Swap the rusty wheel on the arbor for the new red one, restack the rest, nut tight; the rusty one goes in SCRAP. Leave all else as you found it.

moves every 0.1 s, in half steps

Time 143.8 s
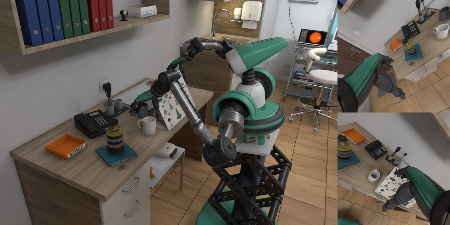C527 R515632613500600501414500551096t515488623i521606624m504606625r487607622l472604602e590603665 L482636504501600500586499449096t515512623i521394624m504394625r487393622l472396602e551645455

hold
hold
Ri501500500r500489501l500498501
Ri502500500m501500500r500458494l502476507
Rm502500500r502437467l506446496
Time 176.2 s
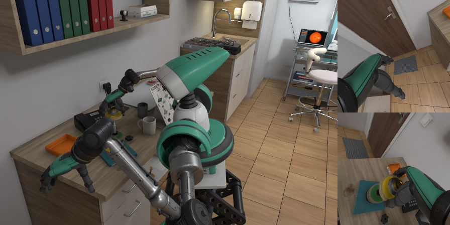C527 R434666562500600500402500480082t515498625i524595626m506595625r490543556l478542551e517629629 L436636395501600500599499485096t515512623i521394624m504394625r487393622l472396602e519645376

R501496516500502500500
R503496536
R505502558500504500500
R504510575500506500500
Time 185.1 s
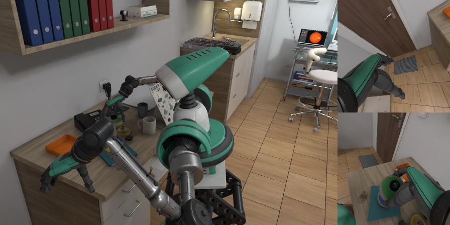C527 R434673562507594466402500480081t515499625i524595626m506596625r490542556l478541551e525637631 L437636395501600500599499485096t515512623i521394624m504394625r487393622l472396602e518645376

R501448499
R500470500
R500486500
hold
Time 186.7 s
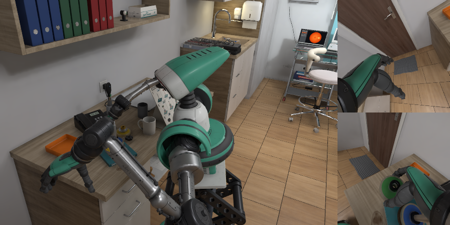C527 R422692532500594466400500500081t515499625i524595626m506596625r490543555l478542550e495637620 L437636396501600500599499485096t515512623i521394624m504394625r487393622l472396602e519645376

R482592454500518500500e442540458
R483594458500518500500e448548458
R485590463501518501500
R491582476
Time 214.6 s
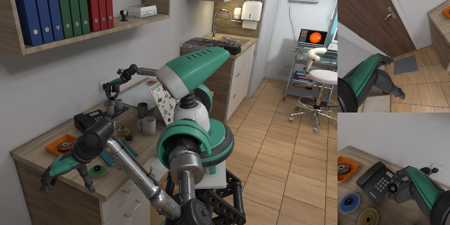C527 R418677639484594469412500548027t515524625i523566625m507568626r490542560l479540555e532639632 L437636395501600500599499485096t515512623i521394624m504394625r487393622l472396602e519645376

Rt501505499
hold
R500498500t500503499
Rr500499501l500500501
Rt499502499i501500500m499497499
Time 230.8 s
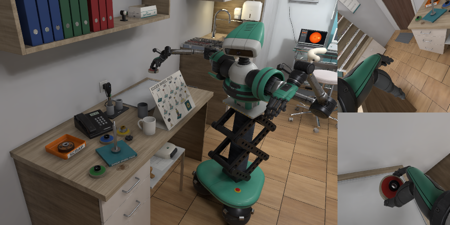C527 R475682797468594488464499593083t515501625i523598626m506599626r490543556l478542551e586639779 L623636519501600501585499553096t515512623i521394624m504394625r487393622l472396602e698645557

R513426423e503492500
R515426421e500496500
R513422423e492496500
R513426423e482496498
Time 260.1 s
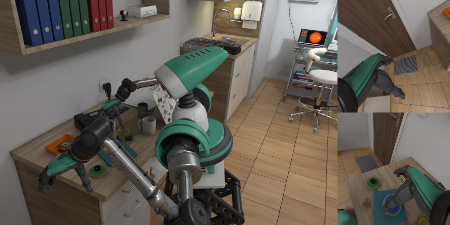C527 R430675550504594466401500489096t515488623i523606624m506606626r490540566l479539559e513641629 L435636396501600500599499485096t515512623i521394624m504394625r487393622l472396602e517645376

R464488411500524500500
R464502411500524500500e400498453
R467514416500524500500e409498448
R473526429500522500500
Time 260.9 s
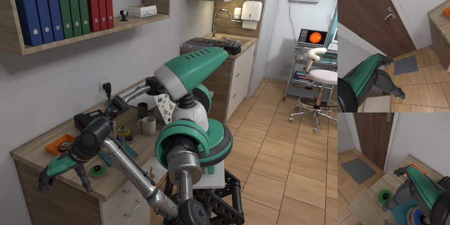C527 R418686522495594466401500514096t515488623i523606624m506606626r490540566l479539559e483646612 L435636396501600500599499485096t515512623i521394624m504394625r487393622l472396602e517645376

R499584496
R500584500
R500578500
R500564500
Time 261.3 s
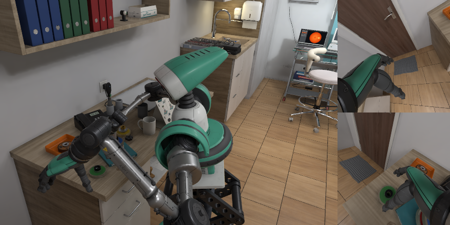C527 R418704521495594466401500514096t515488623i523606624m506606626r490540566l479539559e484654611 L435636396501600500599499485096t515512623i521394624m504394625r487393622l472396602e517645376

R500544500
R500524500
R501510501
hold
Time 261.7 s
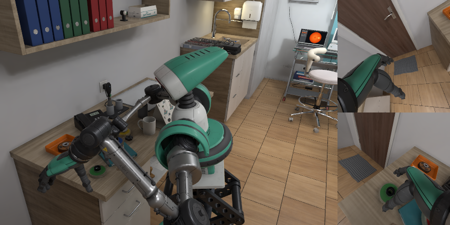C527 R418710521495594466401500514096t515488623i523606624m506606626r490540566l479539559e484657611 L435636396501600500599499485096t515512623i521394624m504394625r487393622l472396602e517645376

R500500500
hold
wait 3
R501514501
R503532500
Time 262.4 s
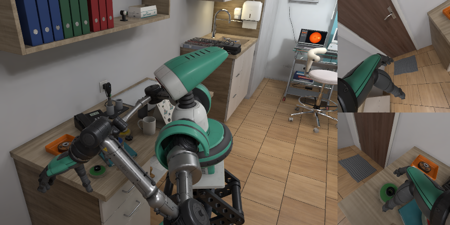C527 R418712521495594466401500514096t515488623i523606624m506606626r490540566l479539559e485658611 L435636396501600500599499485096t515512623i521394624m504394625r487393622l472396602e517645376

R501550499
R500558500500502500500
R500548500
R501532501
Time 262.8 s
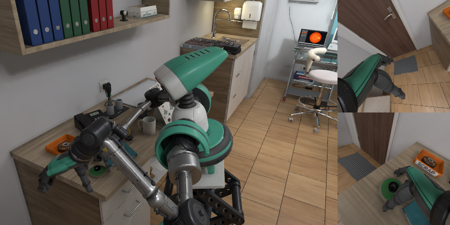C527 R418723521495594466401500515096t515488623i523606624m506606626r490540566l479539559e485663609 L435636396501600500599499485096t515512623i521394624m504394625r487393622l472396602e517645376

R500516500
Re497494497
hold
hold
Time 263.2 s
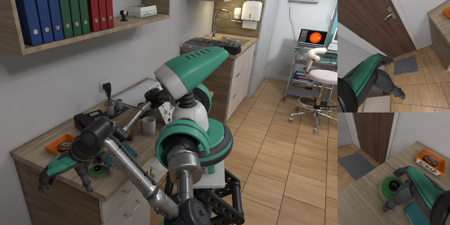C527 R418725521494594466401499515096t515488623i523606624m506606626r490540566l479539559e485663609 L435636396501600500599499485096t515512623i521394624m504394625r487393622l472396602e517644376

hold
Rm501500499
Rt500505501i500491501m500494499
Rt500511501m500489500
Rt500508501i500493501m500487501
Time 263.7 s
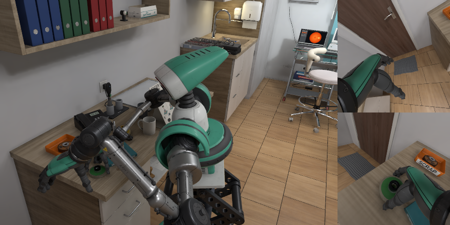C527 R418725521495594466401500515091t515494624i523598625m506601625r490540566l479539559e485663609 L435636396501600500599499485096t515512623i521394624m504394625r487393622l472396602e517645376

Rt500506500i500494500m500494501
Rt500499500m500499500
Rt500513502i500495501m499494500r500500499l500500499
Rt501526501i500491501m499489500r500500497l501500497
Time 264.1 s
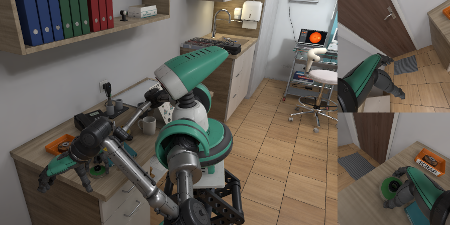C527 R418725521494594466401500515083t515497625i524595625m507597625r490540566l478539559e485663609 L435636396501600500599499485096t515512623i521394624m504394625r487393622l472396602e517645376

Rt501532500i499487502m499486500
Ri499486501m500485500r500500497l501501497
Rt501528499i499485501r500500497
Rr500500497l500500498
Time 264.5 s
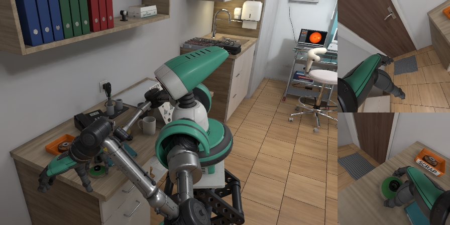C527 R418725521494594466401499515082t515499625i524595626m507597625r490540561l479540555e485663609 L435636396501600500599499485096t515512623i521394624m504394625r487393622l472396602e517645376

Rr500500497l500500498
R500492500
R500476500t502526500i499487501m499486500r500501497l500501498
R501450504500498500500t502525500l500501498
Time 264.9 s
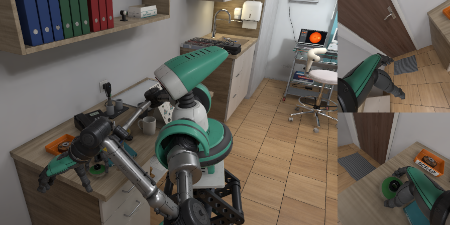C527 R418722521495594466401500515082t515499624i524595626m506596625r490541558l479541553e485662609 L435636396501600500599499485096t515512623i521394624m504394625r487393622l472396602e517645376

R507428513500494500500i499488501m500487499
R512410525500490500500t502525500r499501499l500501499
R515404535500486500500
R517404542500484500500
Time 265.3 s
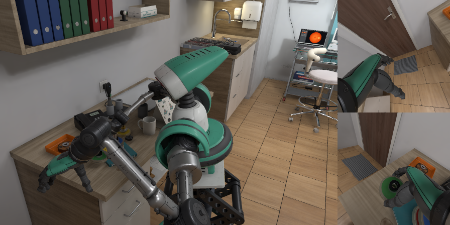C527 R421703527497594466400500507082t515499625i524595626m506596625r490542557l478542551e489653616 L435636396501600500599499485096t515512623i521394624m504394625r487393622l472396602e517645376

R516406545500484500500t501524501r500501499
R518406543500484500500
R518406543500482500500r500501499
R519406545500482500500t501526500
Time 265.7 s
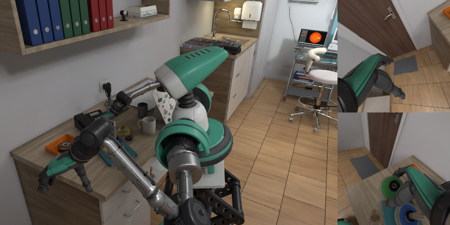C527 R425683537501594466400500495082t515498625i524595626m506596625r490543556l478542551e499644623 L435636396501600500599499485096t515512623i521394624m504394625r487393622l472396602e517645376

R519408545500484500500t501529500i499486501m500486500
R520418552500484500500t501530499m500485499
R522432559500484500500t501529499
R525450566500488500500
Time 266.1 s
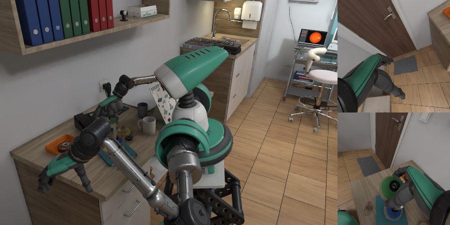C527 R429668549505594466401499484081t515499625i524595626m506596625r490543556l478542551e510639628 L435636396501600500599499485096t515512623i521394624m504394625r487393622l472396602e517645376

R529466573500492500500
R528480566500494500500
R521492549t501527500m500486499
R511498530
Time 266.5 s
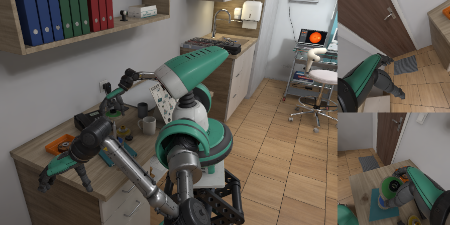C527 R435665561506594466402499480082t515499625i524595626m506596625r490543556l478542551e523638631 L435636396501600500599499485096t515512623i521394624m504394625r487393622l472396602e517645376

R504498513t501526500i499487501m500487499
hold
hold
hold
R500512500
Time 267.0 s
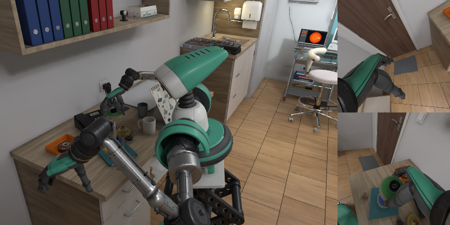C527 R435665562506594466402500480082t515499625i524595626m506596625r490543556l478542551e524638631 L435636396501600500599499485096t515512623i521394624m504394625r487393622l472396602e517645376

R500526500
R500536500t502525500
R500538500
R500538500
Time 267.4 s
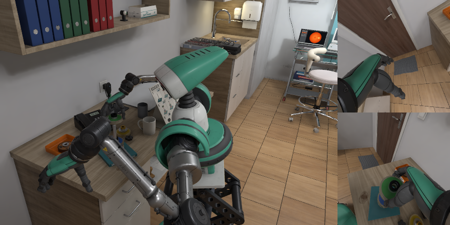C527 R435672562507594467402500480082t515499625i524595626m506596625r490543556l478542551e525640631 L435636396501600500599499485096t515512623i521394624m504394625r487393622l472396602e517645376

R501538499
R501538499
R500538500
R500540500
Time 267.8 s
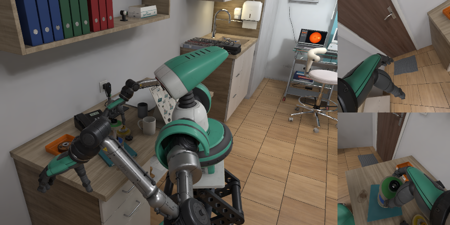C527 R435681562506594466402500480082t515499625i524595626m506596625r490543556l478542551e526641631 L435636396501600500599499485096t515512623i521394624m504394625r487393622l472396602e517645376

R501544501t501524501i498488501
R501554501
R500560500500500500500
R500550500t500526500i499486501
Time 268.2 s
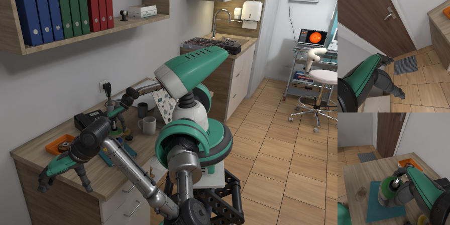C527 R435693562507594467402500480082t516499625i523595626m506596625r490543556l478542551e526643631 L435636396501600500599499485096t515512623i521394624m504394625r487393622l472396602e517645376

R501534501t500529499i499485501m501485499
R501516501t500530499
hold
Rt500529499
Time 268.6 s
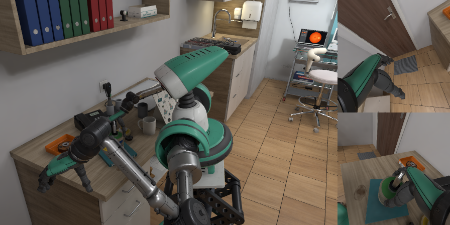C527 R435698562507594467402500480082t515499625i523595626m507596625r490543556l478542551e526644631 L435636396501600500599499485096t515512623i521394624m504394625r487393622l472396602e517645376

hold
R500500500t500521501i499489501m500489500
Rt500507501i500496500m500496500
Rt500499500i500501500m500501500
Ri500502500m500501500
Rt500499500i500502500m500502500
Rt500499500i500502500m500502500
Rt500496500i499502501m500505500r500499501l500499501
Rt500492499i500507499m500507500r500497503l500500503
Ri500506499r500498506l501498505
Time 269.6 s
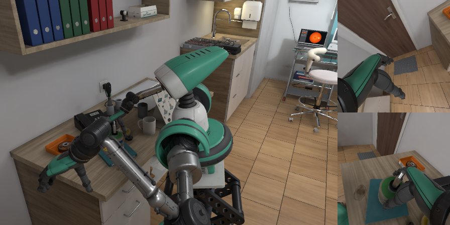C527 R435698562507594467402500480096t515491624i523602626m507603625r490541558l478541552e525644631 L435636396501600500599499485096t515512623i521394624m504394625r487393622l472396602e517645376

Rr500500505l500499503
Rr500500503l501498503
Rr500500502l501499503
R500496500r500500502
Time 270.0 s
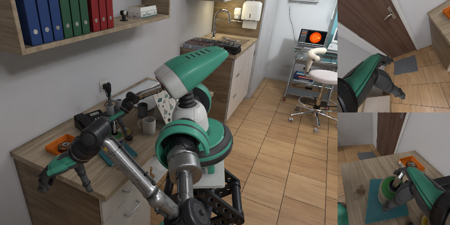C527 R435698562507594467402500480096t515488623i524605624m507606625r490540563l479539558e525644631 L435636396501600500599499485096t515512623i521394624m504394625r487393622l472396602e517645376

R501484501r500500502l500500502
R500470503r500500502
R498468515501502499500r500500502l500500501
R496472531503504500500
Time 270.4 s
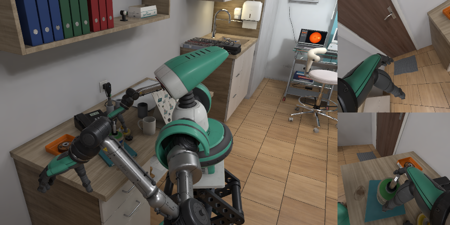C527 R434692564507594467402500481096t515488623i524605624m507606625r490540566l479539559e526643631 L435636396501600500599499485096t515512623i521394624m504394625r487393622l472396602e517645376

R492488553507506502500
R493506575511510500500
R499522585514514501500
R505530588517516501500
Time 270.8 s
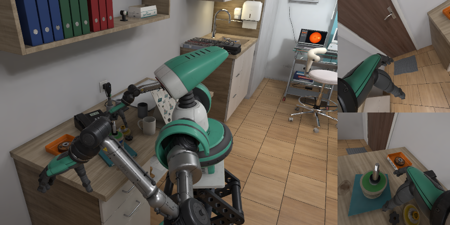C527 R433695581503597475401501490096t515488623i524605624m507606625r490540566l479539560e532642632 L435636396501600500599499485096t515512623i521394624m504394625r487393622l472396602e517645376

R509534590518518499500
R507534591518518499500
R508536588518518499500
R508536588518518499500
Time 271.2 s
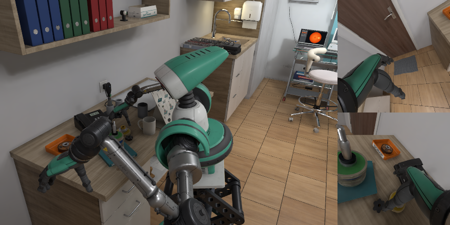C527 R435703601501599488400502503096t515488623i524605624m507606625r490540566l479539560e539640632 L435636396501600500599499485096t515512623i521394624m504394625r487393622l472396602e517645376

R508534585517518501500
R507530575515516502500
R505524558514512501500
R501514537508508500500
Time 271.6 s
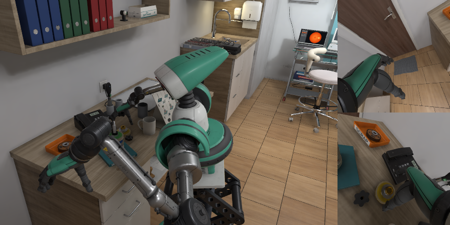C527 R436709616500600499401500514096t515488623i524605624m507606625r490540566l479539560e541640631 L435636396501600500599499485096t515512623i521394624m504394625r487393622l472396602e517645376

R502506517
R501502507503500500500
hold
hold
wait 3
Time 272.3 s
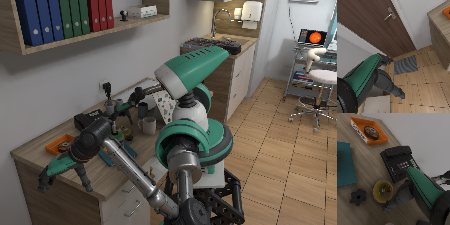C527 R436709618500600500401500514096t515488623i524605624m507606625r490540566l479539560e542640631 L435636396501600500599499485096t515512623i521394624m504394625r487393622l472396602e517645376

hold
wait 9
R501518499
R501538499
R500558500
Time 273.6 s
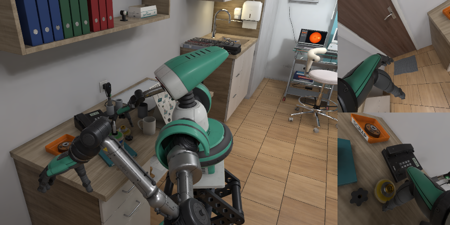C527 R436715618500600500401500514096t515488623i524605624m507606625r490540566l479539560e541640631 L435636396501600500599499485096t515512623i521394624m504394625r487393622l472396602e517645376

R500568500
R500556500
R500538500
R500518500
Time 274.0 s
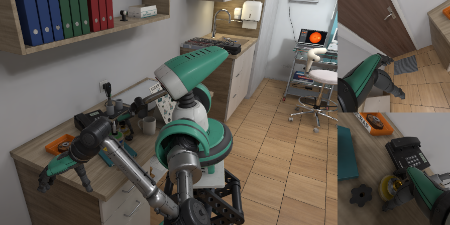C527 R437726618500600500401500514096t515488623i524605624m507606625r490540566l479539560e537643632 L435636396501600500599499485096t515512623i521394624m504394625r487393622l472396602e517645376

hold
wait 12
Rt500507501i500495501m500497500
Rt500509501i500489501m500491500
Rt500508501i500493501m500488500
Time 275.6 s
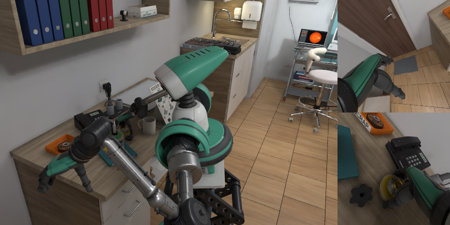C527 R436726618500600500401500514088t515496624i523597626m507600625r490540566l479539560e537643632 L435636396501600500599499485096t515512623i521394624m504394625r487393622l472396602e517645376

Rt500506500i500496500m500495500
Rt500501500i500501500
Rt500513502i500494501m500494501r500500499l500500499
Rt500526501i499488501m500488500r500500497l501500497
Rt501533499i499484501m500483499
Rt501533499i499484501r500500497l501501497
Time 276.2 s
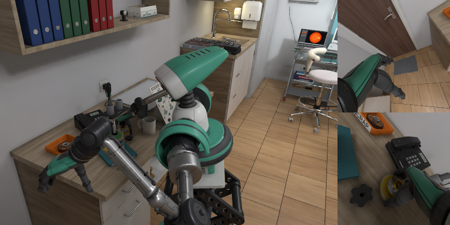C527 R437726618500600500401500514082t515499625i524596626m507596625r490540563l479539557e537643632 L435636396501600500599499485096t515512623i521394624m504394625r487393622l472396602e517645376

Rm500483499r500500497
Rt501531499r500500497l500500498
Rt501530499i499485501r500500497l500500498
R500498500
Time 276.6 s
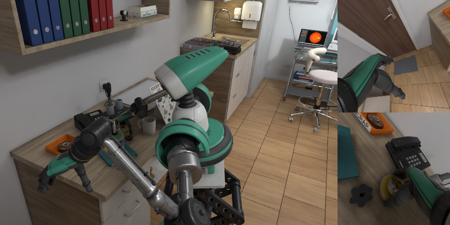C527 R436726618500600500401500514082t516499625i524595626m507596625r490540560l479540554e537643632 L435636396501600500599499485096t515512623i521394624m504394625r487393622l472396602e517645376

R500484500t501529499m499484499r500501497l500501498
R501466499
R499438490500498500500
R501418477500494500500i499486501m500485499r500501498l500501499
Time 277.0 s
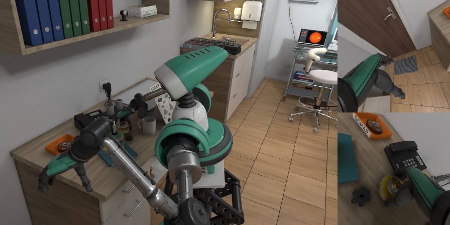C527 R436717616500600500401500513082t516499625i524595626m506596625r490541557l479541552e539642632 L435636396501600500599499485096t515512623i521394624m504394625r487393622l472396602e517645376

R502410463500490500500t500528500
R499408452500486500500t500527500r499501499l500501499
R498410448500484500500r499502499
R498410448500484500500
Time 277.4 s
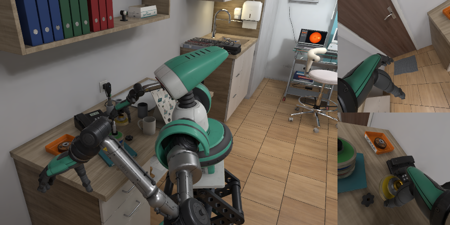C527 R436698606500600500400500503082t515499625i524595626m506596625r490543556l478542551e542639631 L435636396501600500599499485096t515512623i521394624m504394625r487393622l472396602e517645376

R498410448500484500500
R500410446500484500500
R501414445500484500500
R500418443499484499500
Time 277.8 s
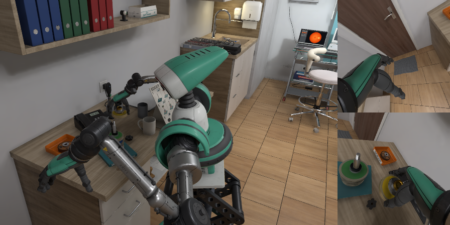C527 R436679595500600500400500491082t515499625i524595626m506596625r490543556l478542551e539638632 L435636396501600500599499485096t515512623i521394624m504394625r487393622l472396602e517645376

R498428439499484499500
R499438433500486500500
R499452425500490500500
R498464418500494500500e441498497
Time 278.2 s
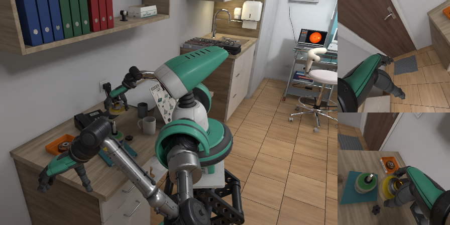C527 R436668579500600500402500482082t515499625i524595626m506596625r490543556l478542551e529640632 L435636396501600500599499485096t515512623i521394624m504394625r487393622l472396602e517645376

R497476416500496500500
R498484421500496500500
R500494435
R499496455
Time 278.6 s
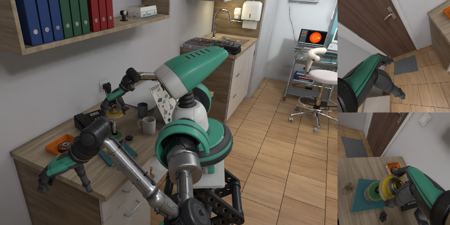C527 R435665564500600500402500480082t515499625i524595626m506596625r490543556l478542551e516640630 L435636396501600500599499485096t515512623i521394624m504394625r487393622l472396602e517644376

R500496479
R500496494
hold
hold
